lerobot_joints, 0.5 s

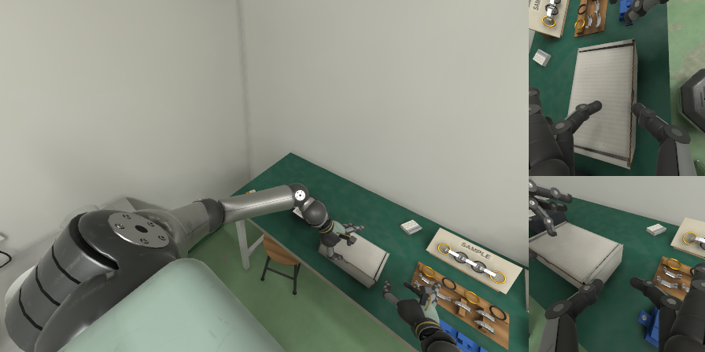R joints 32 47 -78 100 11 -25 139, 590 -106 951, 74 43 -51, 55 -83 10, 38, tips 0 -29 145, 23 103 129, 0 27 147, -23 103 129. L joints 34 33 -45 87 -56 -23 99, 590 82 951, 30 -52 -80, -93 0 -36, 43, tips 0 31 145, 23 -102 129, 0 -30 147, -23 -99 133. Torso joints 922. Base. Camera 119 54 1655, 55 50 -67, 67 -75 0
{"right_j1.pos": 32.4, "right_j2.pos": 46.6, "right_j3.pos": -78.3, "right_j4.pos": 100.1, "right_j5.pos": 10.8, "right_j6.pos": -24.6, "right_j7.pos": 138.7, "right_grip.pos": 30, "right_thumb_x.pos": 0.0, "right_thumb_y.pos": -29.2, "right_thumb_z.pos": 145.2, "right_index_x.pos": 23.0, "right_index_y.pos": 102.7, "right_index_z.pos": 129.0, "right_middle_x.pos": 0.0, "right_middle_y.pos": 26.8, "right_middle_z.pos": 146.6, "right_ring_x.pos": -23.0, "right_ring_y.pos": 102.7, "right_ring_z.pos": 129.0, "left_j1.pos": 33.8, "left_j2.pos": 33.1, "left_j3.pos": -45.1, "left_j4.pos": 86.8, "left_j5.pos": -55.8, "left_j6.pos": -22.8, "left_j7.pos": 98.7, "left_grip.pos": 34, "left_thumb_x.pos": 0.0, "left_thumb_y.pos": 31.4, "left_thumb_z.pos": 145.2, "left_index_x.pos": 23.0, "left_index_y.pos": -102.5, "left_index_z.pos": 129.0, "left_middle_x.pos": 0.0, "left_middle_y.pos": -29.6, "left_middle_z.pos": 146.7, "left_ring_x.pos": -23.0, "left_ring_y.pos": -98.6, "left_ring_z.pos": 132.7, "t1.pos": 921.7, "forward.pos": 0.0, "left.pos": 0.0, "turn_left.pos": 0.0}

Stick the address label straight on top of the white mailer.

{"right_j1.pos": 32.4, "right_j2.pos": 46.5, "right_j3.pos": -78.3, "right_j4.pos": 99.9, "right_j5.pos": 10.7, "right_j6.pos": -24.5, "right_j7.pos": 138.7, "right_grip.pos": 30, "right_thumb_x.pos": 0.0, "right_thumb_y.pos": -28.8, "right_thumb_z.pos": 145.1, "right_index_x.pos": 23.0, "right_index_y.pos": 102.8, "right_index_z.pos": 128.9, "right_middle_x.pos": 0.0, "right_middle_y.pos": 26.5, "right_middle_z.pos": 146.6, "right_ring_x.pos": -23.0, "right_ring_y.pos": 102.8, "right_ring_z.pos": 128.9, "left_j1.pos": 13.7, "left_j2.pos": 52.4, "left_j3.pos": -41.0, "left_j4.pos": 102.7, "left_j5.pos": -20.7, "left_j6.pos": -19.4, "left_j7.pos": 76.3, "left_grip.pos": 26, "left_thumb_x.pos": 0.0, "left_thumb_y.pos": 26.0, "left_thumb_z.pos": 144.1, "left_index_x.pos": 23.0, "left_index_y.pos": -102.4, "left_index_z.pos": 130.1, "left_middle_x.pos": 0.0, "left_middle_y.pos": -22.6, "left_middle_z.pos": 145.6, "left_ring_x.pos": -23.0, "left_ring_y.pos": -101.8, "left_ring_z.pos": 129.4, "t1.pos": 921.9, "forward.pos": -0.1, "left.pos": 0.0, "turn_left.pos": 0.0}
